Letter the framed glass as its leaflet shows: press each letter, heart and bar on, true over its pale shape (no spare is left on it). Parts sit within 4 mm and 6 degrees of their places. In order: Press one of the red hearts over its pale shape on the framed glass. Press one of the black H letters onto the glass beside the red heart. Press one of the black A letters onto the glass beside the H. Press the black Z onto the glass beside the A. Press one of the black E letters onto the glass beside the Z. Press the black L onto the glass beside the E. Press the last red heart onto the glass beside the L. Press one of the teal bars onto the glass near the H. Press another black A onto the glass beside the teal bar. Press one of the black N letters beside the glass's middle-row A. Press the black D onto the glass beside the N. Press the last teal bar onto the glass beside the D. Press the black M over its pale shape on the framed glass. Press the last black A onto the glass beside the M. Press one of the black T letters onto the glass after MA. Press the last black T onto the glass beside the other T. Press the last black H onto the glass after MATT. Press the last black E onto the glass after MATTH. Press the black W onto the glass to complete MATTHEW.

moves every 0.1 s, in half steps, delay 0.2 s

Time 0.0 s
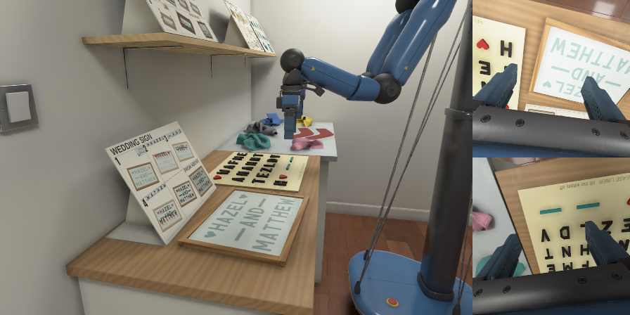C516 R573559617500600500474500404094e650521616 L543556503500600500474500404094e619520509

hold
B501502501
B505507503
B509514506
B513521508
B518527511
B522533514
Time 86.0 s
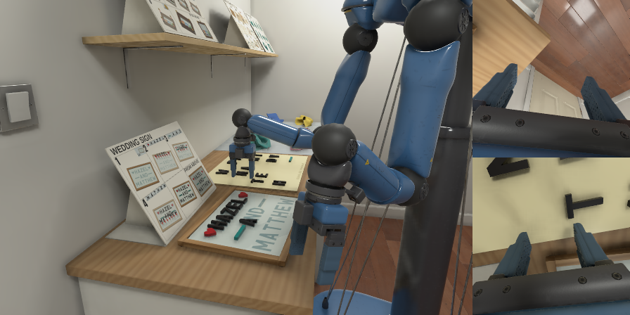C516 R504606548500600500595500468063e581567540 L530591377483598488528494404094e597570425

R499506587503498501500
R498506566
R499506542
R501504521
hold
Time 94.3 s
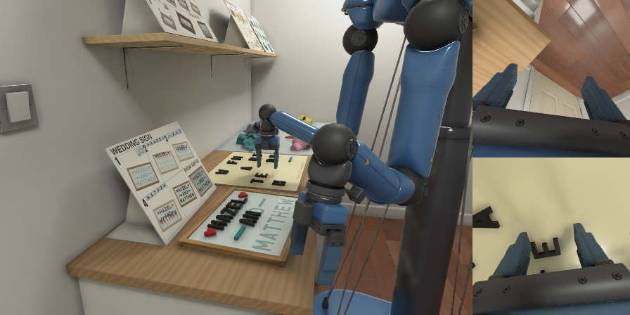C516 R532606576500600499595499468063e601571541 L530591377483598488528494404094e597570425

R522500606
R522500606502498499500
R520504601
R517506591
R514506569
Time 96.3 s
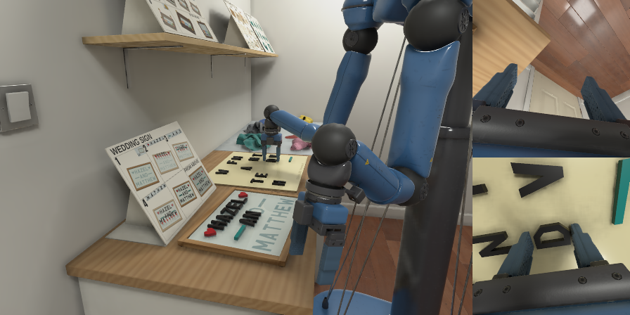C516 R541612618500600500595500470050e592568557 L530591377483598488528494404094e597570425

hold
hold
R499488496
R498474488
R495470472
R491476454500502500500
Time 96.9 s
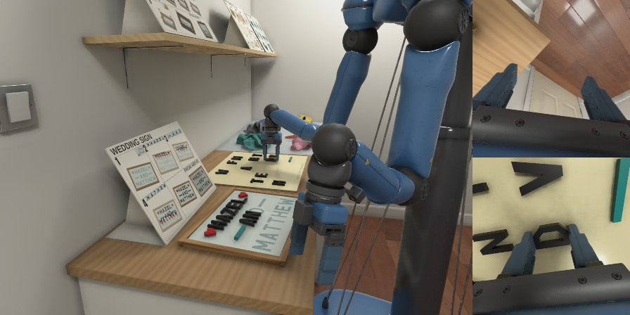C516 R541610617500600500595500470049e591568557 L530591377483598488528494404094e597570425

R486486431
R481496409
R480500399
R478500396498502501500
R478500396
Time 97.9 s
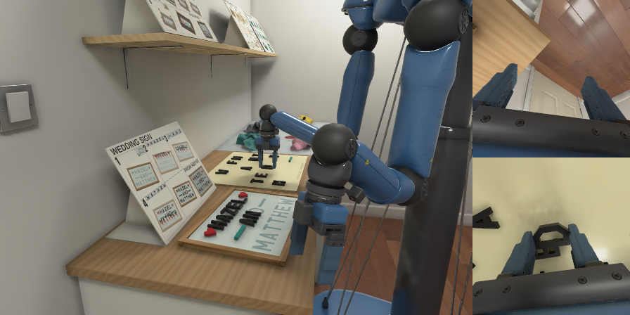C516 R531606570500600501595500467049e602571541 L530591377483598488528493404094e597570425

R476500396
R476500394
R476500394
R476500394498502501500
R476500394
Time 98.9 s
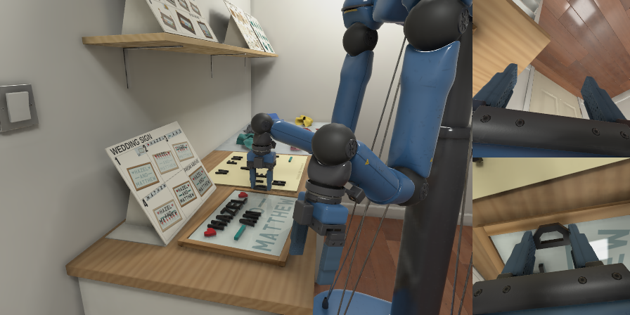C516 R519606512500600501594501465049e594570535 L530591377483598488528493404094e597570425

R478504400
R479506410
R484506434
R490506457498502501500
R495504478
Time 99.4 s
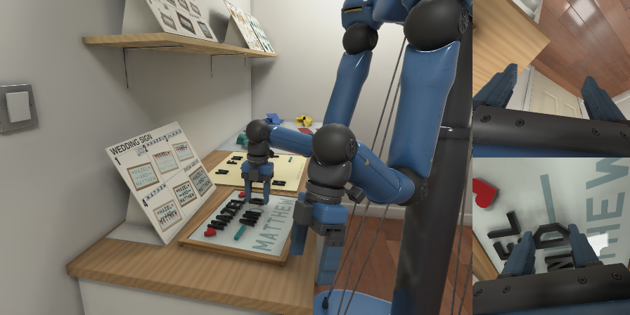C516 R514607486499600501593501464049e583567525 L530591377483598488528494404094e597570425

hold
hold
hold
R500508500
R500516500500498500500
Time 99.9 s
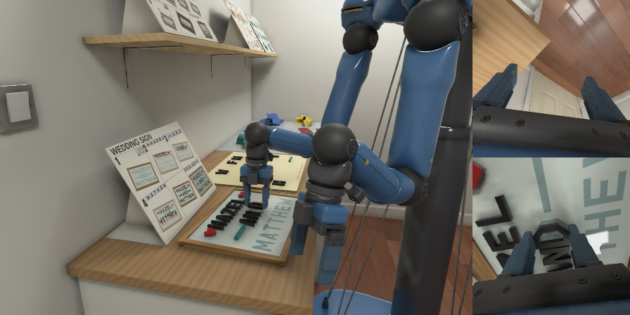C516 R513608482499600500593501464049e580565522 L530591377483598488528494404094e597570425

R501518502
R501514502
R500508500
R500506500
R500504500
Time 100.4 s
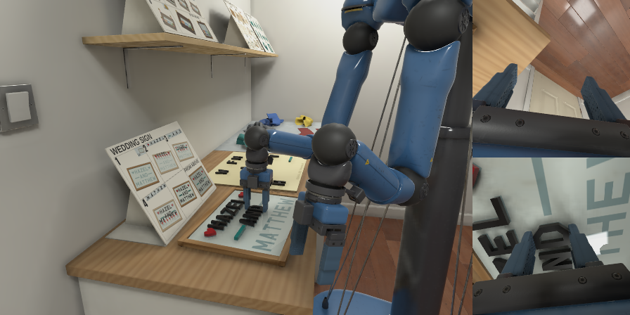C516 R513611482499600500593500464049e581566522 L530591377483598488528494404094e597570425

R500500500502500499514
hold
R500498500
hold
hold
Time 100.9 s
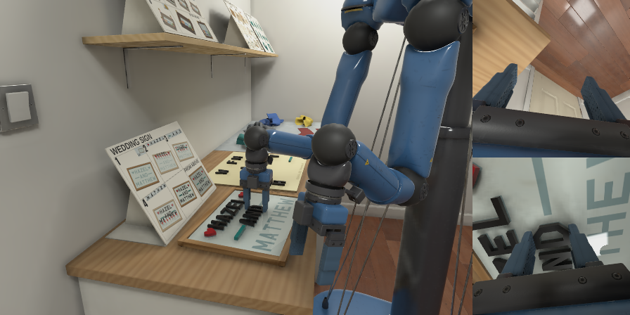C516 R513611482500600500593500464049e580565522 L530591377483598488528494404094e597570425

hold
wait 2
R501488502
R503476508
R509476522
R516484541500500500460
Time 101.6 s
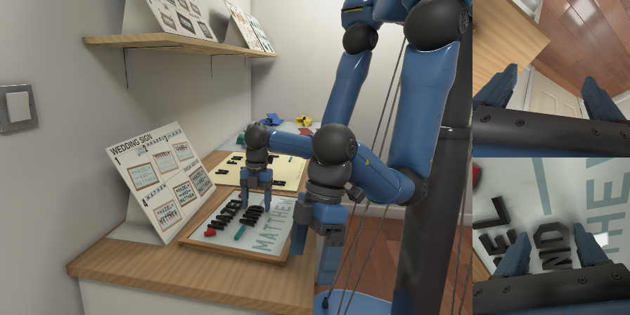C516 R513610482500600501593501464063e580565522 L530591377483598488528494404094e597570425

R524492566
R531498587
R534500596500498500500
R535500600
R535500600
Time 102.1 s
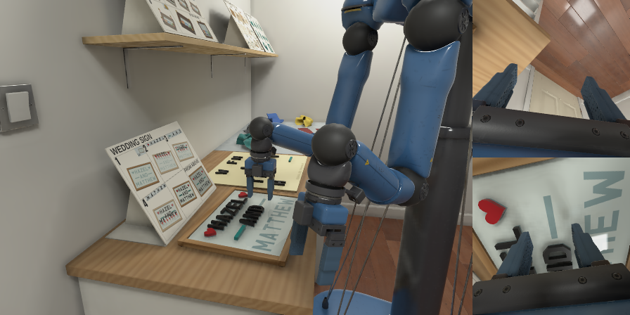C516 R518606496499600500593501464050e588568529 L530591377483598488528494404094e597570425

R535500600
R533500599502498499500
R533502601
R533502601
R533500601
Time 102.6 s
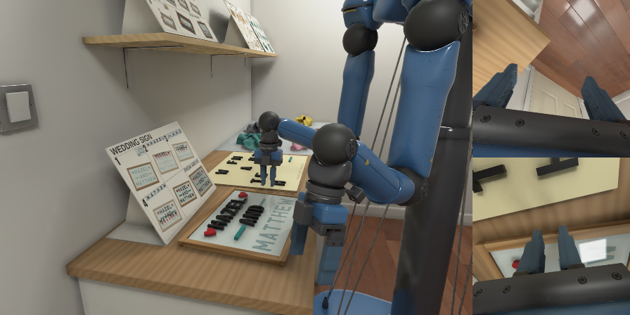C516 R527606524499600500594501466023e603571538 L530591377483598488528494404094e597570425

R533500601500498500500
R533500601
R533500601
R535500600
R535500600
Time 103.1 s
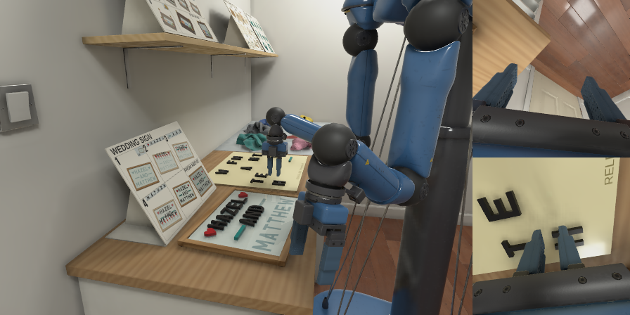C516 R537606552499600499594501467023e612571537 L530591377483598488528494404094e597570425

R536500602504498499500
R536500602
R537500599
R537500599
R539500601502498499500
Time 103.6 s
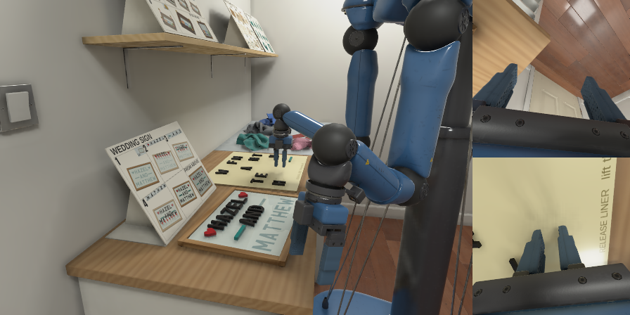C516 R547606579499600499595501468023e610571536 L530591377483598488528494404094e597570425

R541500600
R543500599
R541504594
R538506584501498497500
R529506562
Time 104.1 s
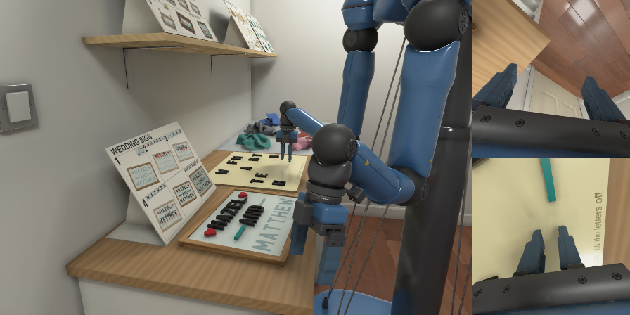C516 R558606606499600499595501469023e603571544 L530591377483598488528494404094e597570425

R520506542
R511504522
hold
hold
hold
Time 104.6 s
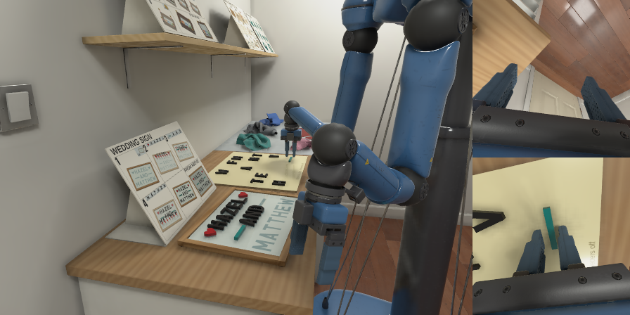C516 R566608621500600499595500469023e600570552 L530591377483598488528494404094e597570425

hold
R498510501
R496522501500502500500
R497520499
R500512500500500500477
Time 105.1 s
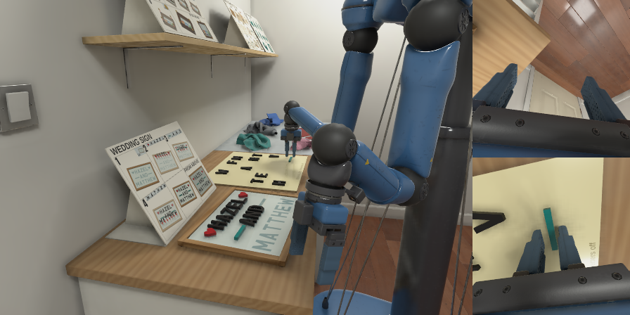C516 R565609621500600500595500469023e600570552 L530591377483598488528494404094e597570425

R500506500
R500504500
hold
hold
hold
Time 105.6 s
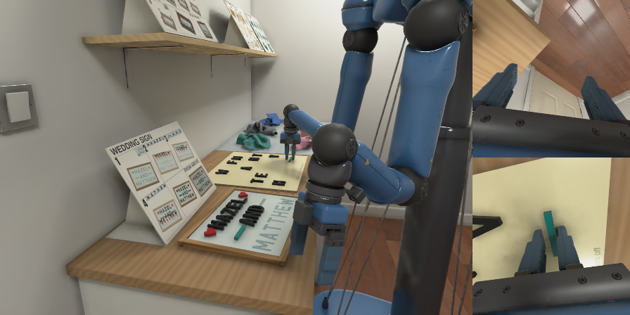C516 R565612621500600500595500469014e601570551 L530591377483598488528494404094e597570425

hold
hold
R499486496
R496472489
R491470472
R483476455
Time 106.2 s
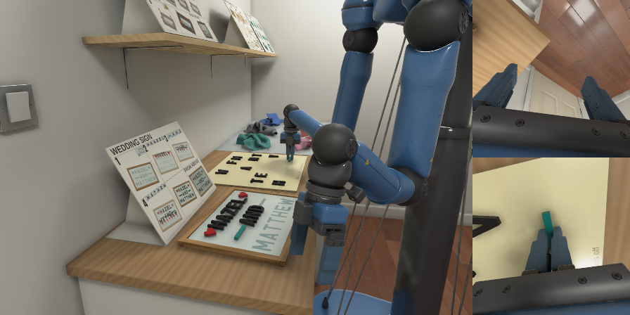C516 R565611621500600500595500469009e601570551 L530591377483598488528494404094e597570425

R474486433
R464496411500502500500
R459500400
R458500398
R458500398499502503500
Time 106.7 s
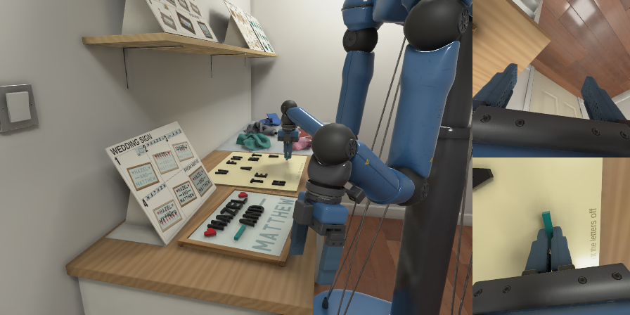C516 R559606605500600500595500468009e604571543 L530591377483598488528493404094e597570425

R455500397
R455500397
R456500399498502501500
R456500399
R455500397
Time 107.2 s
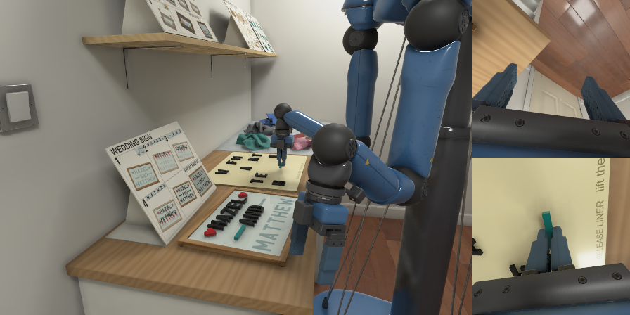C516 R547606577500600501594500467009e612571535 L530591377483598488528493404094e597570425

R455500397498502501500
R457500396
R457500394
R457500394496502501500
R461500395
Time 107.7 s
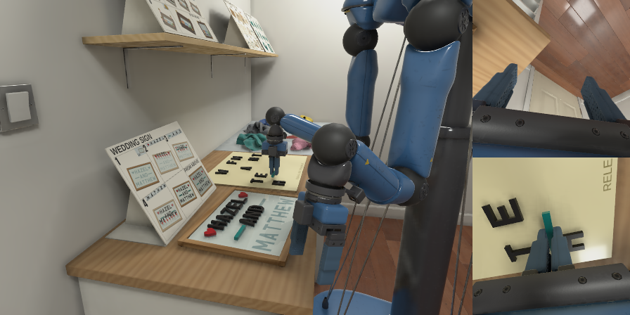C516 R535606548500600501594500466009e611571538 L530591377483598488528493404094e597570425

R463500394498502501500
R462500392
R465500394
R469502399498502501500
R472506408
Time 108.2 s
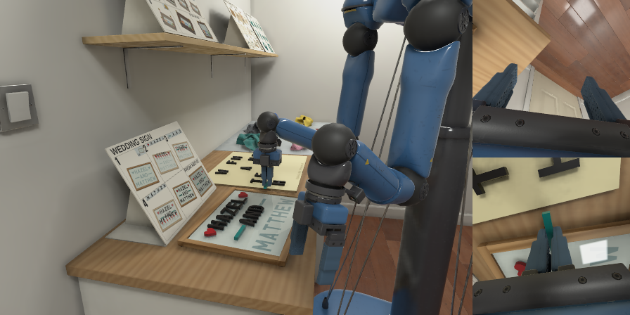C516 R525606519500600501593500464009e599571536 L530591377483598488528493404094e597570425

R479508431
R487508454
R494504477
hold
R500500500
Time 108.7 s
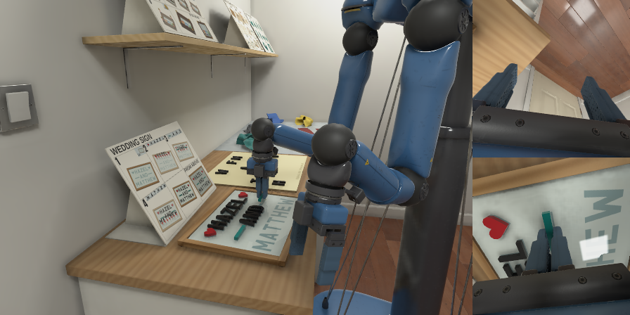C516 R519608497500600500593500464009e589569530 L530591377483598488528494404094e597570425

hold
R500502500
R500510500
R503518501
R503518501
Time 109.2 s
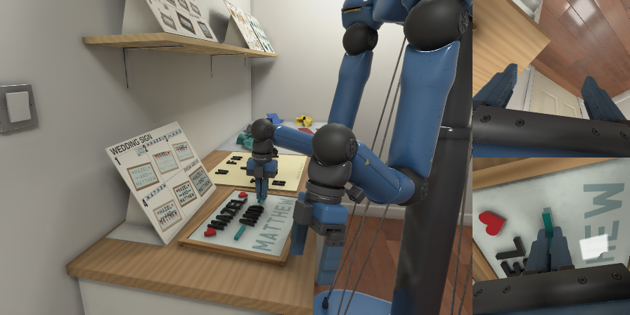C516 R519608496500600500593500464009e589569530 L530591377483598488528494404094e597570425

R500514500
R500510500
R500508500
R500506500
R500502500500500500512
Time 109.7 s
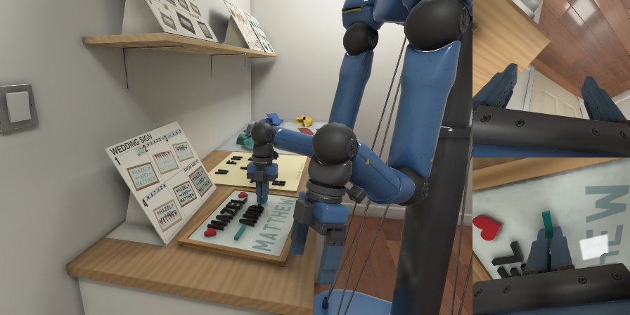C516 R519611496499600500593501464009e590569530 L530591377483598488528494404094e597570425

hold
hold
hold
hold
R498498501
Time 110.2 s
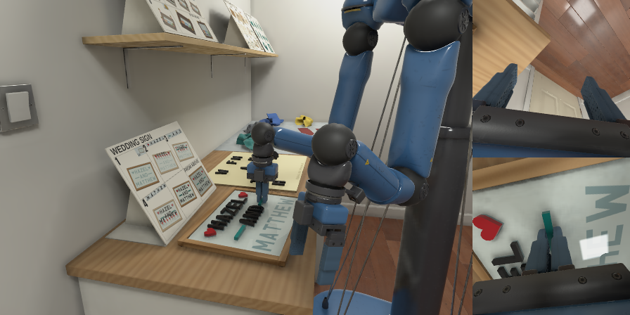C516 R519611496499600500593500464011e590569530 L530591377483598488528494404094e597570425

hold
hold
hold
R500486500
R500476506
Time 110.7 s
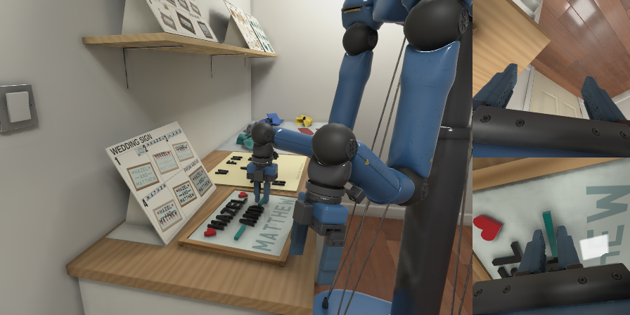C516 R519611497499600500593501464021e590569530 L530591377483598488528494404094e597570425

R497476522
R495482542500500500540
R491488568500500500540
R488496590502500499540
R484500600502498499538
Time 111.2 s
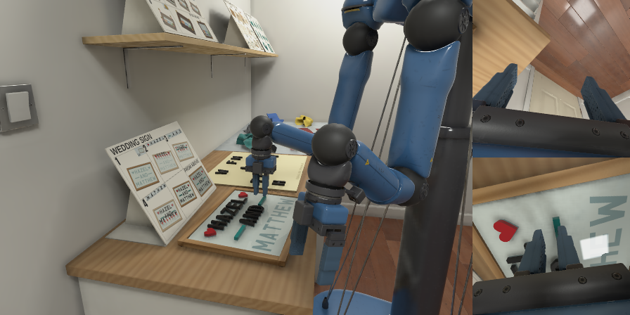C516 R518606503499600500593501464021e590569531 L530591377483598488528494404094e597570425

R485502602
R485500602
R485500602500498500500
R486500604
R484500604
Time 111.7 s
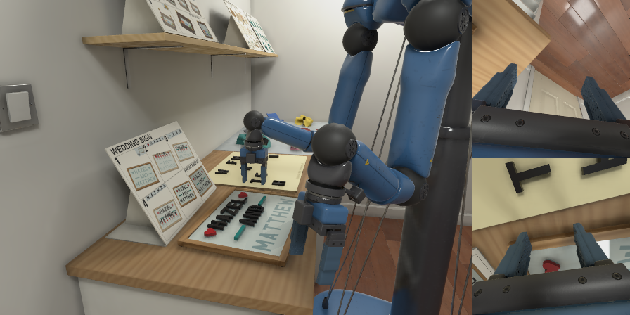C516 R514606531500600500594500465063e591569537 L530591377483598488528494404094e597570425

R483500602
R483500602502498499500
R486500604
R486498604
R484498604
